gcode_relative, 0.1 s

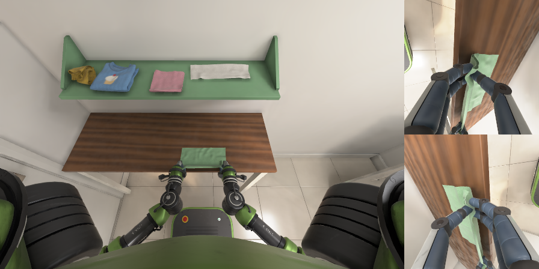R 367 -111 847, 59 6 -81, -81 8 -58, 0, tips 0 -5 147, 12 4 147, -12 5 148. L 367 107 846, 59 -6 -81, 81 7 58, 0, tips 0 4 146, 12 -5 147, -12 -6 148. Base. Camera 98 0 1617, 52 0 -85, 0 -100 0

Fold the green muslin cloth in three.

T1 G91 G1 X3.6 Y-0.1 Z2.5 A0.5 B2.5 C0.0 S0.5
T2 G91 G1 X3.7 Y0.0 Z3.3 A0.1 B2.6 C0.0 S0.0
